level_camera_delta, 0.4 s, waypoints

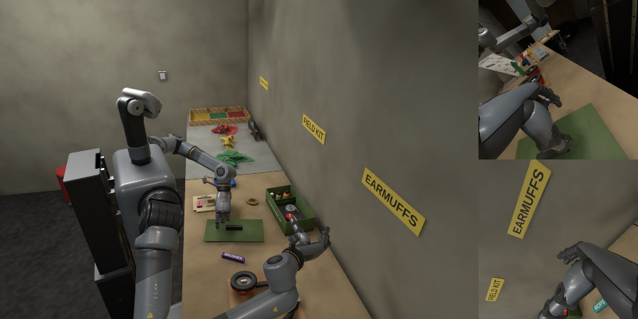R 219 602 642, 10 -4 99, 93 36 -8, 96, tips 17 -13 122, 29 106 123, 6 107 125, -18 107 121. L -97 817 914, -7 100 0, -9 -1 100, 37, tips 17 -10 124, 27 -83 125, 6 -44 75, -13 -40 67. Base. Camera 1709, -1 48 88, 100 1 0

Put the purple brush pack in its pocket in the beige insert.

R500500500500500500500t500500500i500500500m500500500r500500500 L578527366506517529501t500500500i500499500m500500500r500500500 B500500500
